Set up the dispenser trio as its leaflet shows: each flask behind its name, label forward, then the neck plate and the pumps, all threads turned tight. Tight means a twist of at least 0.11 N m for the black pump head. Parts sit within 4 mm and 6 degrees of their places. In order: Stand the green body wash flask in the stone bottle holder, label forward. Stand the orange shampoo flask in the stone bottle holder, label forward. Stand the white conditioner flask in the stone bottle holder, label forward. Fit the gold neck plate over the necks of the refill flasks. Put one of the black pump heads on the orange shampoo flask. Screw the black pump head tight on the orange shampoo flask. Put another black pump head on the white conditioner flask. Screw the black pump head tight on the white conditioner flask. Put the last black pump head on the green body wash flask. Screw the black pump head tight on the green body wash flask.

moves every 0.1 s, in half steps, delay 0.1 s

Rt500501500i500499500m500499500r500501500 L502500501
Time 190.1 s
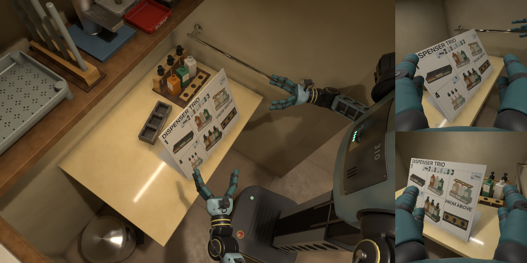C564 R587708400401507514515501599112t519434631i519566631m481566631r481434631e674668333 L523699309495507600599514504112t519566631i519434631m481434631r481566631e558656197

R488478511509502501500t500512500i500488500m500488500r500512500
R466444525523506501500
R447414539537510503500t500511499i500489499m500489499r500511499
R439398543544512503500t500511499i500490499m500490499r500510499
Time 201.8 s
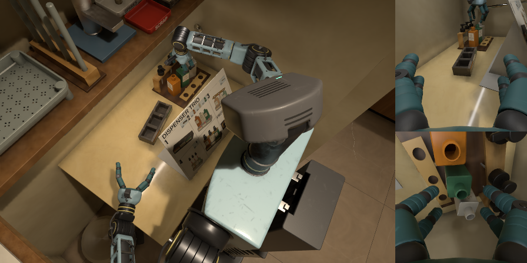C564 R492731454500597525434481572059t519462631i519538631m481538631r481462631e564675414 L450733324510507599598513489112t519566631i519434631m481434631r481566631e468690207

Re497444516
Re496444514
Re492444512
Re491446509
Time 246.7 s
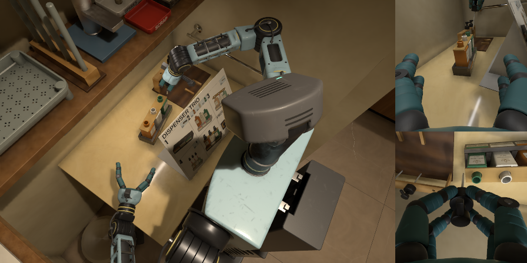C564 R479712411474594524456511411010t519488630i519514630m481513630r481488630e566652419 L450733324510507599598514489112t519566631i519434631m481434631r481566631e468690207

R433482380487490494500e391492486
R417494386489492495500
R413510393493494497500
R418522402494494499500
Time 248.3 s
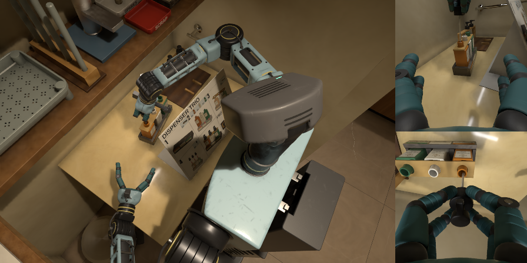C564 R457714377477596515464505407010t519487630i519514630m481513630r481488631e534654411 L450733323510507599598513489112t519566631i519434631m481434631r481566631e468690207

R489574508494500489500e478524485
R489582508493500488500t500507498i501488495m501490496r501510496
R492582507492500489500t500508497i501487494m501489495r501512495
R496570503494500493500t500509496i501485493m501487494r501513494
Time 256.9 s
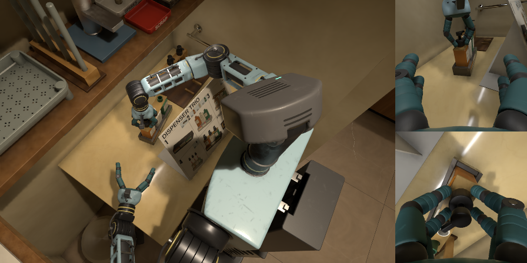C564 R454739379499600500402500480025t519480631i519521631m481521631r481479631e526668403 L450733323510507599598513489112t519566631i519434631m481434631r481566631e468690207

R502498501500358500500
R502498501500358500500e494490499
R502500501500358500500
R503500499500358500500
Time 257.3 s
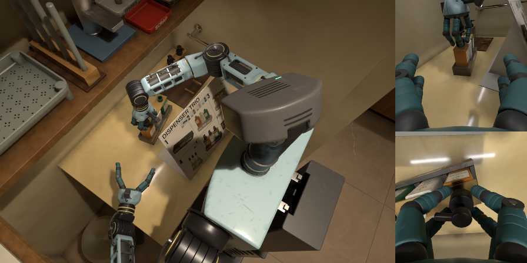C564 R454739379500600500446500416025t519480631i519521631m481521631r481479631e525666403 L450733323510507599598513489112t519566631i519434631m481434631r481566631e468690207

R503498499502358501500
R504498500502356501500e494488499
R504498502502356501500
R502498501500360500500t500505500i500495500m500495500r500505500
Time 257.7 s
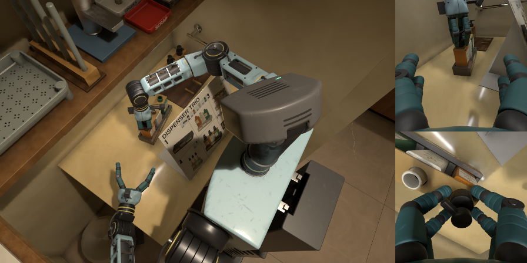C564 R454739379500600500524500403025t519480631i519521631m481521631r481479631e525665403 L450733323510507599599513489112t519566631i519434631m481434631r481566631e468690207

R501500498500380500500
R501498498500404500500t500505500i500495500m500495500r500505500
R501500498502440501500t500505500i500495500m500495500r500505500
Rt500505500i500495500m500495500r500505500
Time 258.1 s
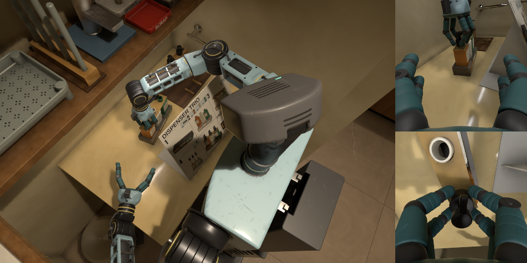C564 R454739379500600500581500442016t519484631i519516631m481516631r481484631e524664403 L450733323510507599598513489112t519566631i519434631m481434631r481566631e468690207

Rt500501500i500499500m500499500r500501500
R503498499500498500500t500504498i500493497m500493497r500506497
Rt500508496i500487494m500487494r500512494
Rt500510495i500483493m500484493r500516493
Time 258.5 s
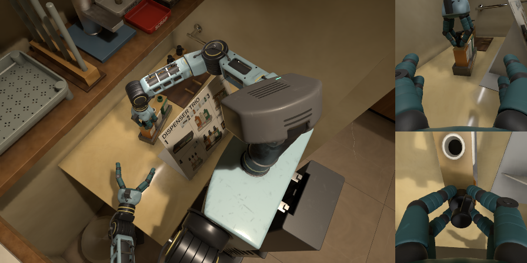C564 R454739379500600500588500453011t519487631i519515631m481514631r481486631e524664403 L450733323510507599598513489112t519566631i519434631m481434631r481566631e468690207

Rt500508497i500488495m500488495r500512496
Rt499506498i500491496m500491496r500509497
R503498499500520500500
R503500499500564500500e499502497
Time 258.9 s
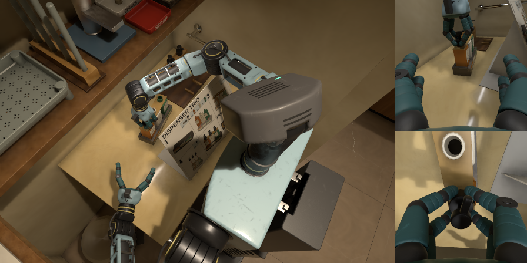C564 R454739379500600500588500453007t519489630i519512630m481512630r481488630e524664403 L450733324510507599598513489112t519566631i519434631m481434631r481566631e468690207

R503500499500606500500
R503500499500634500500
R503500499500644500500t500508497i500488495m500488495r500511495e501506498
R503500499499648502500t500509496i500487494m500486494r500513494
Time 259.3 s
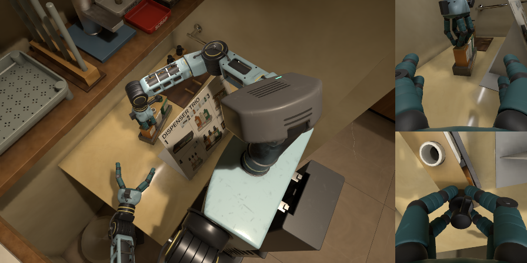C564 R454739379500600500558500419008t519488630i519512630m481512630r481488630e524664403 L450733324510507599598513489112t519566631i519434631m481434631r481566631e468690207

R503500499499648502500i500486494r500514494
R503500499500648500500m500485494e501506498
R503500499500646500500
R502498501500646500500
